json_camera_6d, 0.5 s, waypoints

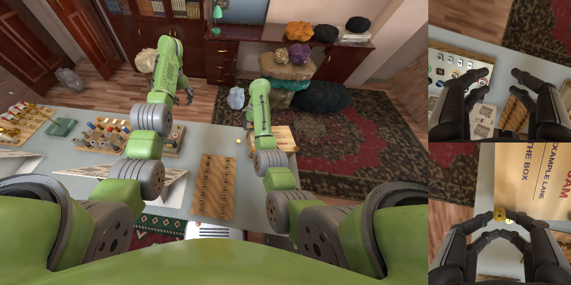R 190 -90 805, 0 52 85, 11 85 -52, 17, tips 18 -17 146, 18 17 146, -18 6 142, -18 -5 142. L -165 -220 754, 0 52 85, 99 -10 6, 38, tips 19 27 147, 18 -27 147, -18 -27 146, -18 27 146. Base. Camera 751, 0 -52 -85
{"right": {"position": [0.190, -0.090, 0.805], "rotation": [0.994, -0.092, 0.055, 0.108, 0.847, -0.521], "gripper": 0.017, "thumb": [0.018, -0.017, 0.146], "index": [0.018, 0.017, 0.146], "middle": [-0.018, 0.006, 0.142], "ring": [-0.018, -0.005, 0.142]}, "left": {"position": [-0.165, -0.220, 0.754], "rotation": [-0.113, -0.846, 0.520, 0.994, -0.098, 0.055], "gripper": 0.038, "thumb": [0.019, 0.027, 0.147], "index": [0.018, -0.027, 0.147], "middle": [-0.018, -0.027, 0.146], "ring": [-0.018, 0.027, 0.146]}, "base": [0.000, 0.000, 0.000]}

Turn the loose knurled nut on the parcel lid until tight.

{"right": {"position": [0.199, -0.106, 0.814], "rotation": [0.456, 0.761, -0.462, -0.890, 0.389, -0.239], "gripper": 0.002, "thumb": [0.018, -0.004, 0.142], "index": [0.018, 0.000, 0.140], "middle": [-0.018, 0.001, 0.141], "ring": [-0.018, -0.001, 0.141]}, "left": {"position": [-0.164, -0.220, 0.754], "rotation": [-0.113, -0.847, 0.520, 0.994, -0.098, 0.055], "gripper": 0.038, "thumb": [0.019, 0.027, 0.147], "index": [0.018, -0.027, 0.147], "middle": [-0.018, -0.026, 0.146], "ring": [-0.018, 0.026, 0.147]}, "base": [0.000, 0.000, 0.000]}
